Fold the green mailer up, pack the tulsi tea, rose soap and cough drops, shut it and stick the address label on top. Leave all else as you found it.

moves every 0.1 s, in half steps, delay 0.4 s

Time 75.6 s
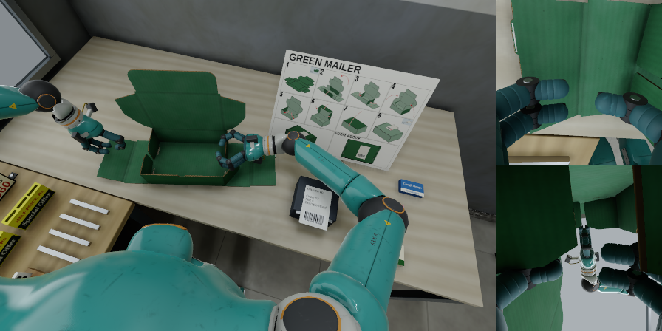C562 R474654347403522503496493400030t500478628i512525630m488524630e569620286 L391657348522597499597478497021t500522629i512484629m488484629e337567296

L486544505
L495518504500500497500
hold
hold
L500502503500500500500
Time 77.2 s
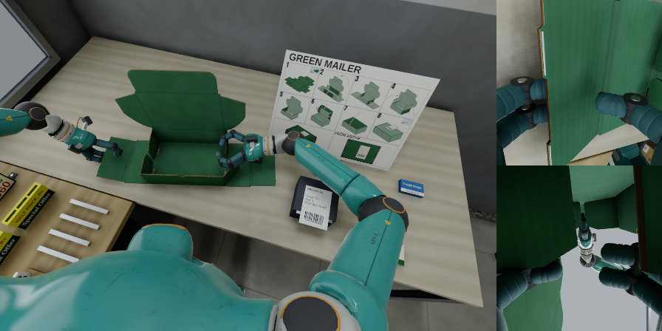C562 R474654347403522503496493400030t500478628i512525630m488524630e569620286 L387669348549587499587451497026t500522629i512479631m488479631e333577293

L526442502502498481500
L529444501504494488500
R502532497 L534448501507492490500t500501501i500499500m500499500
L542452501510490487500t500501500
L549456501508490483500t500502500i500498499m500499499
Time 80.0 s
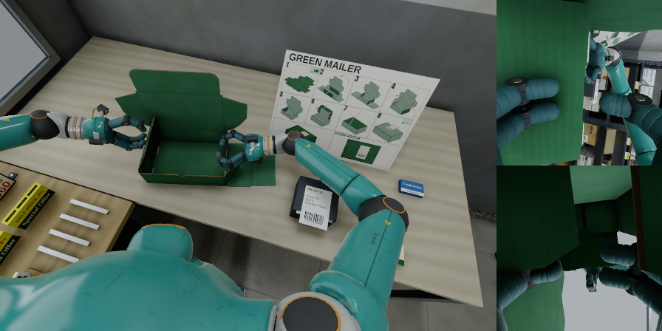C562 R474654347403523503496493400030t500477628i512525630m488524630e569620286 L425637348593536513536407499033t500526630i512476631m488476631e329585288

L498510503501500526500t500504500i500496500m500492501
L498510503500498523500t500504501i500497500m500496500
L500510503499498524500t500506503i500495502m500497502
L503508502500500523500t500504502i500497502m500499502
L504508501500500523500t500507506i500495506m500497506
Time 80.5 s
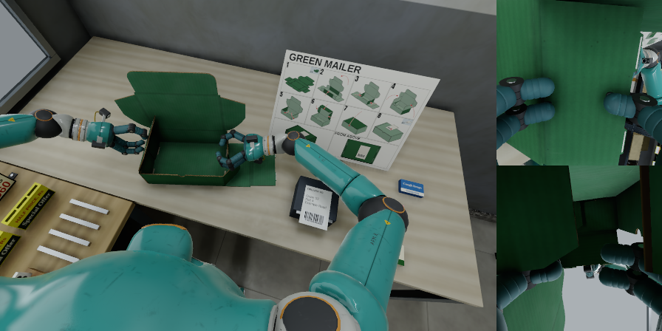C562 R474654348403523503496493400030t500477628i512525630m488524630e569620286 L421647349583555512555417498041t500529629i512472631m488471630e331580291

L506510502499500524500t500507505i500496505
L510516503502498534500t500508507i500496506m500497506
L516522505505496544500t500502502i500499502m500499502e571420553
L516522509509494542500t500499499e593408556
L510524513514494535500t500496496i500501499e591424548
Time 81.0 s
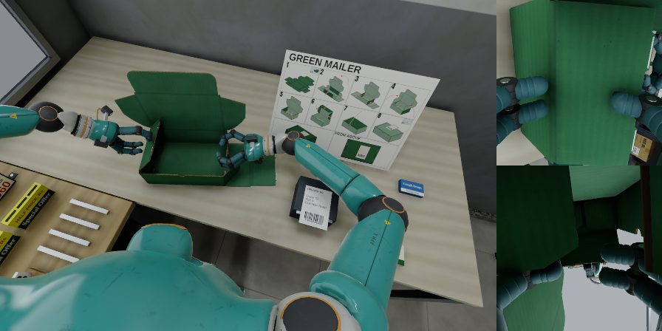C562 R474654348403522503496493400030t500477628i512525630m488524630e569620286 L420649348569571513572430497053t500536632i512466634m488465633e335570294

L509524512515494531500t500496497i500502497m500502497e579450539
L506528512515492531500t500496499i500501500m500501500e555488533
L504526515517492530500t500493499i500504500m500504500e528520526
L502528517520494527500t500487497i500509499m500509499
L503526520519494524500t500486496i500510498m500511498
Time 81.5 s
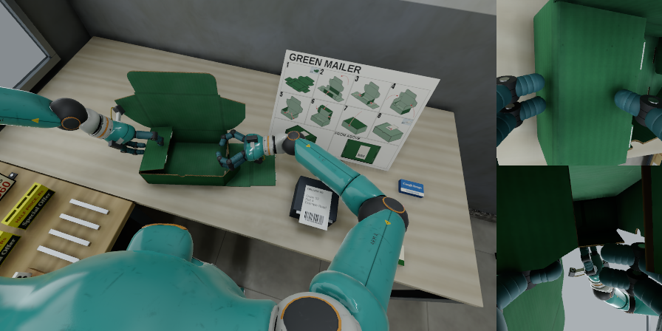C562 R474654348403522503496493400030t500477628i512525630m488524630e569620286 L423654350542588521590458496060t500539635i512463638m488463638e353551306

L501526516517496518500t500494499i500505499m500506499
L500520513514498511500t500499500m500503499
L498516509512498507500i500502500m500503499
L498514509512498507500t500496498i500508494m500509494
L497514508510498507500t500490494i500510491m500510492
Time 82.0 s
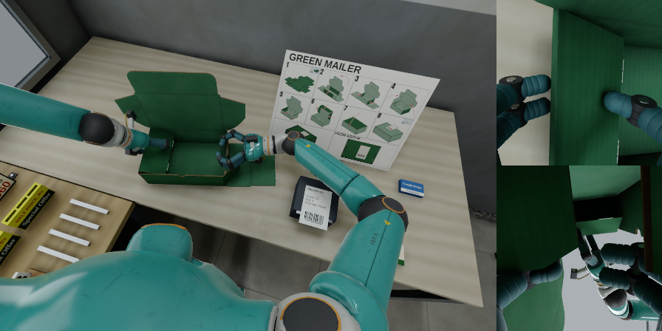C562 R474654348403522503496493400030t500477628i512525630m488524630e569619286 L423661353517591537598483496041t500528632i512470636m488469636e363554314

L497512508506500505500
L499510504503500502500t500489495i500508496m500509496
L499508502500500503500t500493498
L499508502
L498510503498500503500t500494498i500507498m500507499
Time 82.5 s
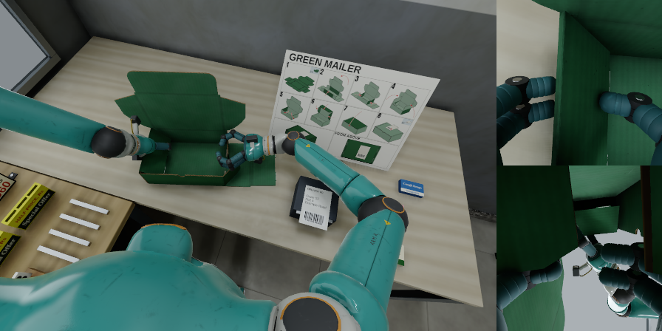C562 R474654348403523503496493400030t500477628i512525630m488524630e569619286 L422664355509587549600492497032t500524630i512476632m488475632e365560316

L498510503497500500500t500493498i500508498m500508499
L496510502498500496500t500492497m500509498
R502532497 L495510504499500494500t500491497i500508498m500509498
L495510504499500494500t500490496i500509498m500510498
L495510504498500493500t500489495
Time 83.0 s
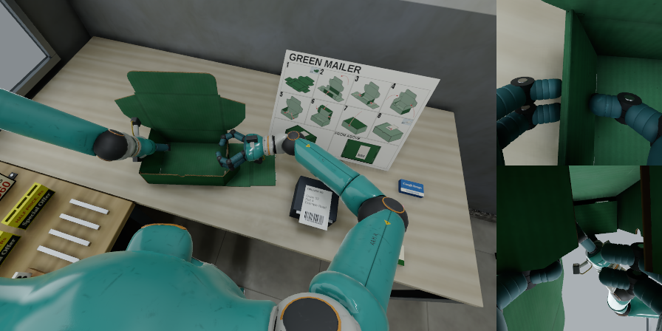C562 R474654348403523503496493400030t500477628i512525630m488524630e569619286 L421665355507586550600494496019t500517627i512480629m488480629e365561317

L494508505497500490500t500488494i500509497m500510497
L494508505498500486500t500487493i500509497m500511497e462524484
L496508505499498482500e457528481
L496506505500498480500t500485491i500509497m500511497e460522480
L498506506497500480500t500485490i500509497m500512496
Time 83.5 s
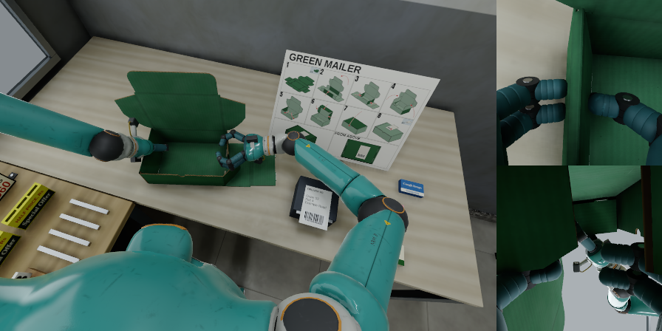C562 R474654347403522503496493400030t500477628i512525630m488524630e569619286 L420666355511586550599490496015t500515628i512484629m488483629e362562315

L498506506498500486500t500484489i500509497m500513496
hold
L501506506t500483487i500509497
hold
L501506506498500496500t500482486m500514495
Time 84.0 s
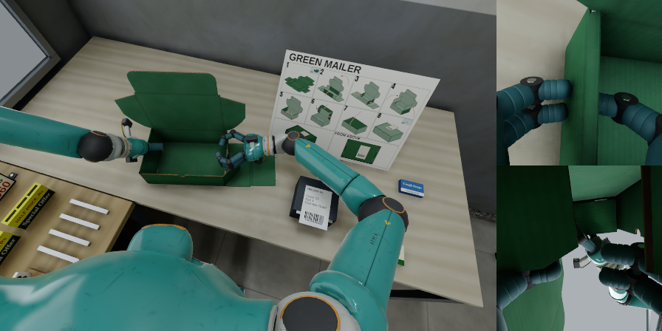C562 R474654347403523503496493400030t500477628i512525630m488524630e569620286 L420666355523584549597476496013t500515629i512487629m488484629e353566311

L501504506499500492500t500481486i500510497
L501502506498500486500t500481485m500515495
L501502506498500483500
L501500506499500482500t500481484
Le476518482
L502500507499498492500
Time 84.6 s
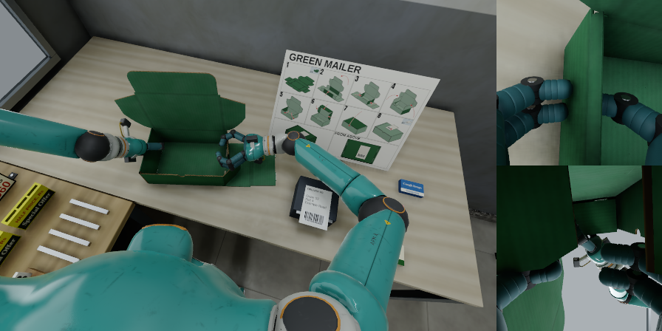C562 R474654347403523503496493400030t500477628i512525630m488524630e569620286 L420666355526583549596473496012t500515629i512487629m488484629e351567310

hold
Lt500480482
hold
hold
L502508504502498504500t500481483i500507498m500513497
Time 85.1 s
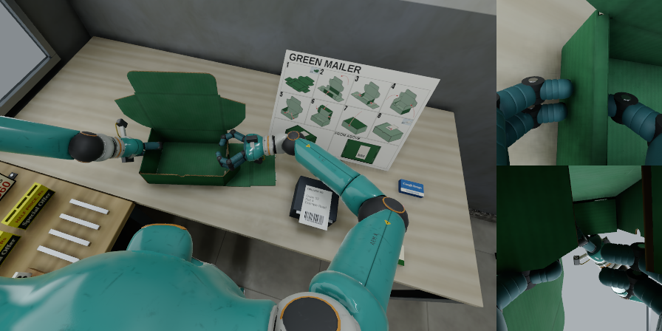C562 R474654348403523503496494400030t500477628i512525630m488524630e569619286 L419665355532581549594465496013t500515630i512487630m488483630e347570307

L501516506505498514500t500484485i500504499m500510498
L501522506507498518500t500486488i500502501m500507500
L499528504508498519500t500488490i500501502m500506501
L498532503507496520500t500491493m500505500
L494534501504496521500t500494497i500502499m500506498e537518527
L493534502506498522500t500496499
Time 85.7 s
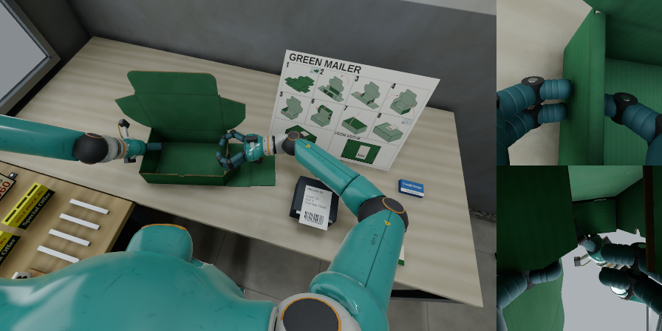C562 R474654347403522503496494400031t500477628i512525630m488524630e569620286 L420666355525582552596473495012t500514629i512487630m488483630e349570308

L493530502506498522500m500505498
L494524501503498512500t500498502i500505497m500506497
hold
Lm500504498
hold
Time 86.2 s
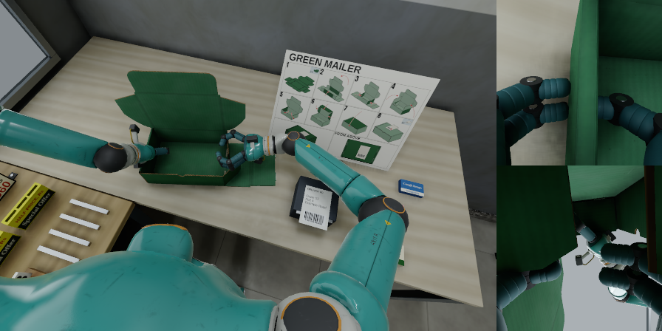C562 R474654347403523503496494400031t500477628i512525630m488524630e569620286 L419670356508580559600493496007t500510624i512486631m488486630e358574315

L497522500
L497524500t500499501i500502499m500503499
L497528500
L497532500t500500501m500502500
L497534500505498504500
